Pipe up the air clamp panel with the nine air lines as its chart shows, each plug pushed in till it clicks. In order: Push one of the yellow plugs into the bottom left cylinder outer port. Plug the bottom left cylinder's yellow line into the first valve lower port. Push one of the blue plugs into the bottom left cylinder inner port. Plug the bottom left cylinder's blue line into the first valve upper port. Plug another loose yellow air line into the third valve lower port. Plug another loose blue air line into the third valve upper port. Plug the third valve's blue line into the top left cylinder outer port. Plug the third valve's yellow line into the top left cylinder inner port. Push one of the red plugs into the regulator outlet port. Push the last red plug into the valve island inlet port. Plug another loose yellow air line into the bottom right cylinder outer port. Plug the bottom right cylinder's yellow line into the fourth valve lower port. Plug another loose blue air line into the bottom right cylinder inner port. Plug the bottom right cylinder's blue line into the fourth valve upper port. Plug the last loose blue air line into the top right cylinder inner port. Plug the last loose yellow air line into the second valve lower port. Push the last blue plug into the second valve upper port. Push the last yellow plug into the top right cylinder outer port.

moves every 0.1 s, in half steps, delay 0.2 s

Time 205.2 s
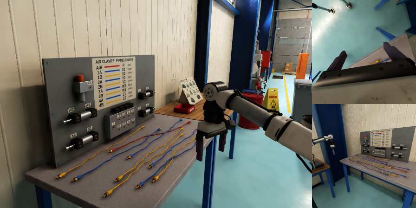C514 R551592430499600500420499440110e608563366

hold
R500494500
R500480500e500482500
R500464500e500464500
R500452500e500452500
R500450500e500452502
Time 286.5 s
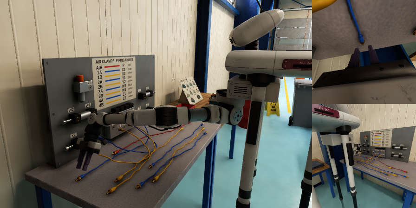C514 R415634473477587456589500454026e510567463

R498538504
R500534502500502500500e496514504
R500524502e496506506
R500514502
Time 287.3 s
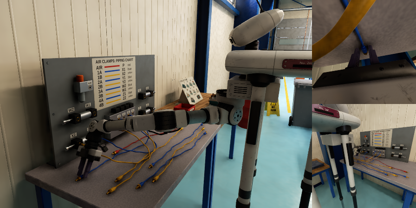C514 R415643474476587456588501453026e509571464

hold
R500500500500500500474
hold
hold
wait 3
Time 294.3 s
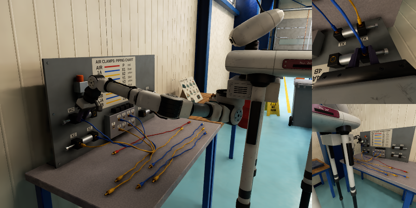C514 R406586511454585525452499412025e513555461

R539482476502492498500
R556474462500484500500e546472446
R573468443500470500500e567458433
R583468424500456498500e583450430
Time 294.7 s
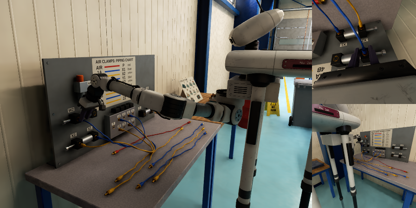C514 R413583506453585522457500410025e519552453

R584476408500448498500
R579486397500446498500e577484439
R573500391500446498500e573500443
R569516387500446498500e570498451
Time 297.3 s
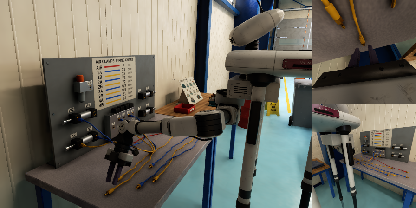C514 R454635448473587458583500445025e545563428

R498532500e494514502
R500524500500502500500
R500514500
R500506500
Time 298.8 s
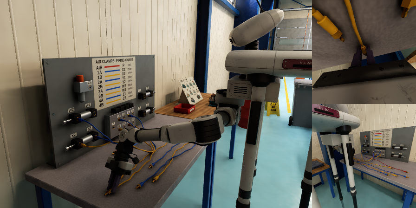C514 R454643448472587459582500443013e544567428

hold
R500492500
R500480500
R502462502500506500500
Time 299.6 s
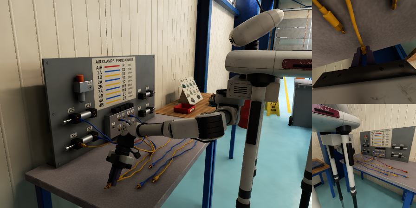C514 R456630451467587463574500433013e549561426

R532400555502540500500e548444494
R539404568502540500500e548448496
R543410578500540498500e542458496
R538416590500542498500e522478499
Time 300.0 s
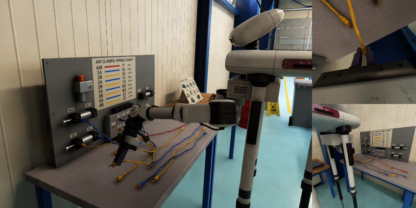C514 R463610463457586473553500415013e558549425

R530424597502542498500e502504498
R507434606502542500500
R481442611502544500500
R457450612500544500500
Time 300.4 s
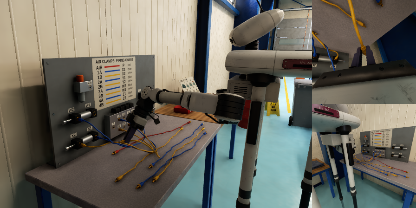C514 R468596480452587485529500404013e559547425

R441456607500544500500e420492542
R429462603500542500500e416494550
R422464599502542500500e416500554
R418472596502542500500e415510558
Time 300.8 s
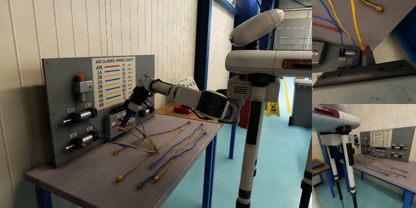C514 R457586502450587500499499400013e543545434

R416478594500542502500e417514564
R414488590500540502500e421518569
R414498582500538502500e425524571
R425510567500532502500e439526561
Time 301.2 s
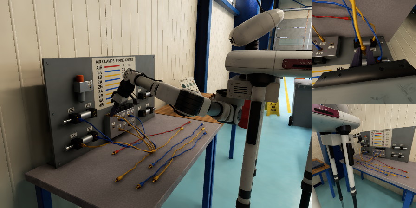C514 R437581524454587517466500406013e526547447

R440520549500524502500e454528548
R461522530500512502500e471524531
R477520515500504500500e485512517
R490512504
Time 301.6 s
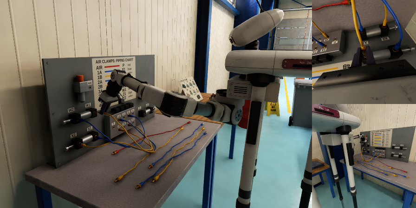C514 R426585533456587523453500412013e516553458

R496504500
hold
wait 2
R492502504
R486504507502500500500
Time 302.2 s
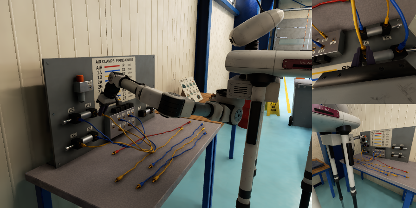C514 R426586533456587523453500412013e515553459

R481504511
R479502511
R479500511
R478502509500500502500
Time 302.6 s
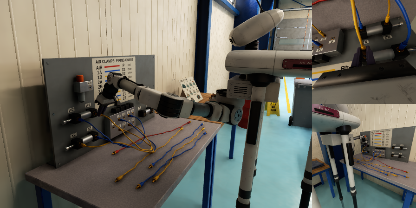C514 R422586535456587524452501412013e513554462

R476502509
R478502509502498504500
R476502509502498506500
R480504507
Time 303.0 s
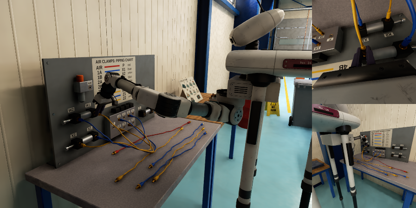C514 R420586537457587524452501412013e511555465

hold
R480504507
R480504507
hold
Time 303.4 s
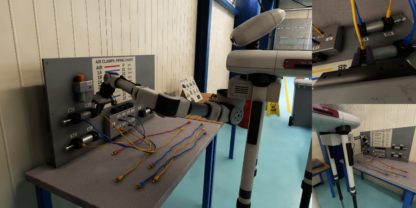C514 R419586537457587524452500412013e511555466

hold
R488504503
R494504500
R498504498
R500504496
Re506496492
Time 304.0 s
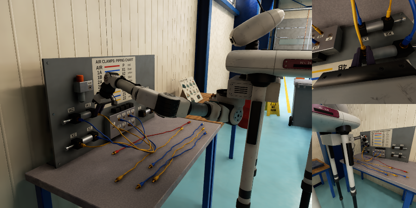C514 R419586537455586525452500412013e511555464

hold
hold
hold
R500500500500500500500
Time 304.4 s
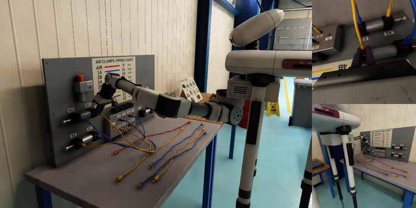C514 R419586537454585525452500412013e512555464

hold
hold
hold
R500500498500500500513
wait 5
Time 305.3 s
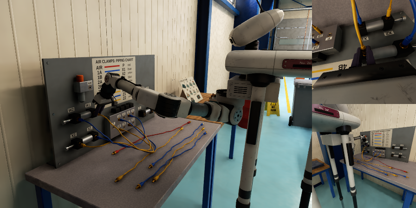C514 R419586537455585525452500412026e512555464

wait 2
R510492496
R522486495
R546478504500504500500
R571478523500514500500
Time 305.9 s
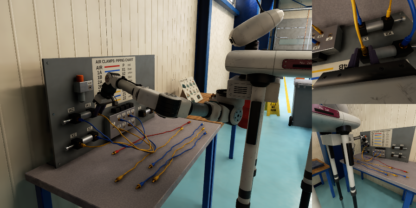C514 R422585536454585525452500412026e513554462

R592488548500524500500e519488475
R603504571500532500500e513496483
R606518585500536498500e502506494
R604526591500536498500e494512504
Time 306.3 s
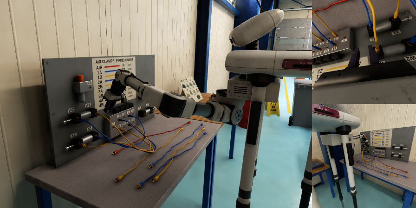C514 R439583545458585531440499420026e517552457

R602530593500536498500e487516511
R600532595500536498500e481518521
R598534594500536498500e477518529
R598536594500536498500e474516537
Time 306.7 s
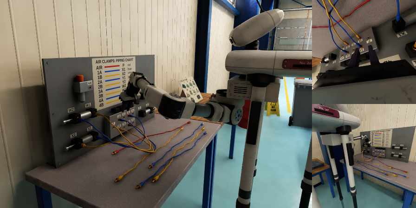C514 R460588563468586540422500438026e514555459

R598536594500538500500e472518543
R598536594500538500500e470520553
R596534592500536498500e469516559
R596534592500536498500e469516569
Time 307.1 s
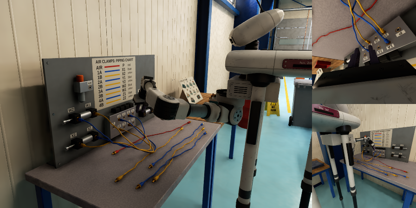C514 R480596583479586547408499460026e509558468

R596534594500536500500e471514573
R596536594500536500500e472516581
R596534592500536500500e476514589
R596534592500536500500e480516595
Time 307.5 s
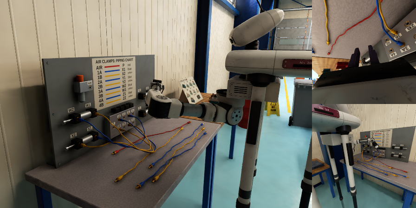C514 R502604604494586551401500488026e503561483

R596534592500534500500e484520599
R596534592500534498500e489522606
R594534592500534500500e495522606
R594536592500536500500e503522610
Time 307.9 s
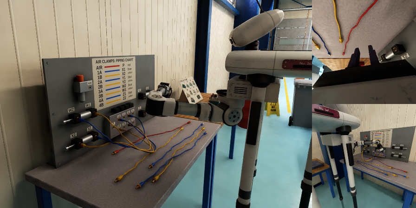C514 R519610621505586550400500510026e499565503

R594536592500536500500e511524613
R594534592500534500500e519524613
R594536590500534500500e527528613
R592536590502534500500e535534614
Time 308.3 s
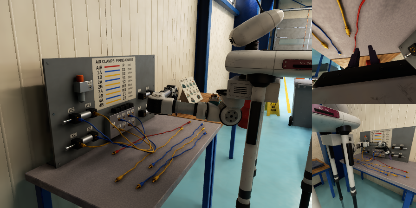C514 R541618643519587546407500537026e501570527

R588542590502534500500e543536610
R584544586500532500500e551532606
R573544573500528500500e550534588
R555536559502522500500e543522568
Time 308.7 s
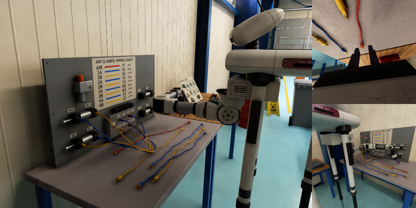C514 R559627661529587540419501558026e510576550

R536530540e530516543
R519520525e519514525
R508510510
R502504504500500500500
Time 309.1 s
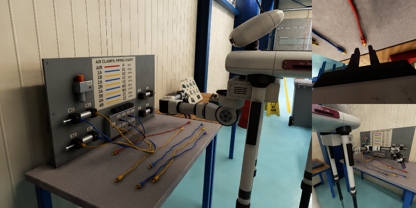C514 R566632668532586539423500564026e517580560

hold
R500500500
hold
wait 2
R500506502
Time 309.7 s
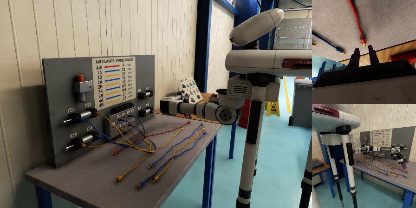C514 R566633668532586539423500564026e518581561

R502512502500500502500
R504526502500498502500
R504534502
R502536502500498500500
R500532502500498500500
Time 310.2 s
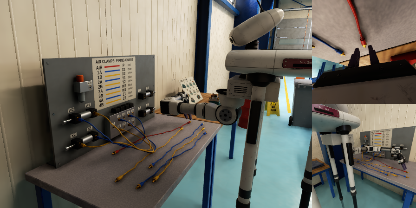C514 R567636669531587539423500563026e518583561

R500522500e500502500
R500514500
R500506500
hold
